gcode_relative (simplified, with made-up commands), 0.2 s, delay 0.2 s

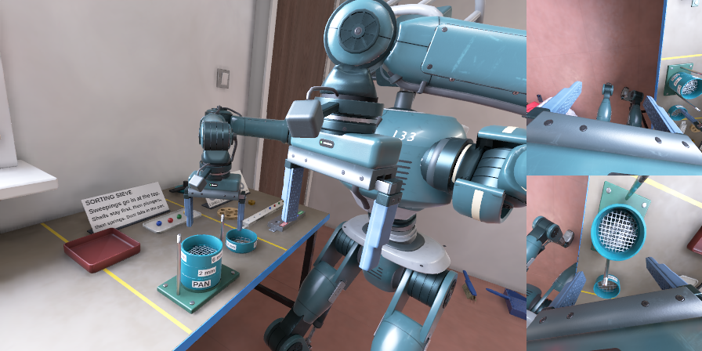R 408 -195 136, -6 -4 -100, 77 -64 -3, 108. L 457 150 291, 0 0 -100, 0 -100 0, 110. Base. Camera 708 329 439, -61 -74 -28, -78 61 10

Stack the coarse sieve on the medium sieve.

T1 G91 G1 X-34.1 Y-17.9 Z-10.8 A-1.7 B1.8 C-7.2 S107.8
